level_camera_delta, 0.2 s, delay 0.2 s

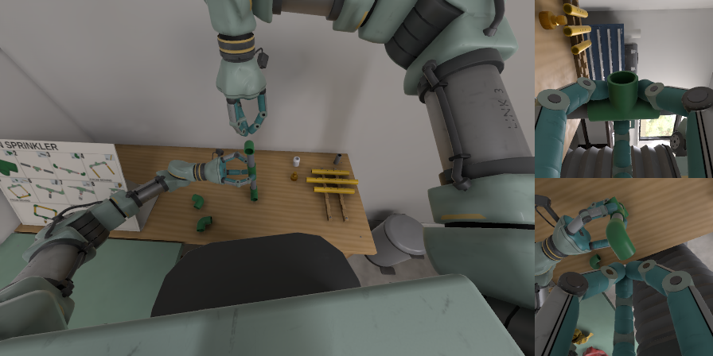R -49 267 352, 0 100 -1, 55 -1 -84, 1, tips 0 -7 147, 9 5 147, -7 4 148. L -53 460 383, 100 -2 5, -5 -88 48, 30, tips 0 20 145, 17 -12 145, -22 -16 146. Base. Head -7 53. Camera 600, 0 80 60, 100 0 0

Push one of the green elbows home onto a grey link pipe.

R500523500500500500499t500505498i493496498m507496497 L500500500500500500485t501477488i460518468m546522463 B500500500 E500500
